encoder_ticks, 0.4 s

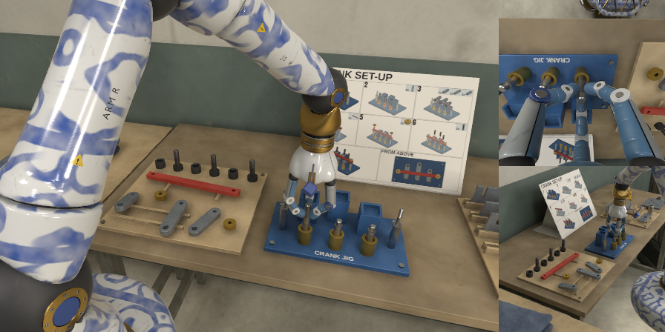R joints 15 30 -25 102 16 52 -108, 439 -256 87, -1 1 -100, 49 87 1, 10, tips 0 -13 146, 11 6 146, -12 7 145. Torso joints 512. Base. Camera -106 -269 537, 81 20 -54, 24 -97 0
2216,2391,1762,3213,2233,2635,823,10,0,-13,146,11,6,146,-12,7,145,512,0,0,2048

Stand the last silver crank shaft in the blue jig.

2203,2404,1746,3221,2253,2621,807,0,0,-2,140,-2,-2,138,2,-1,137,513,0,0,2048
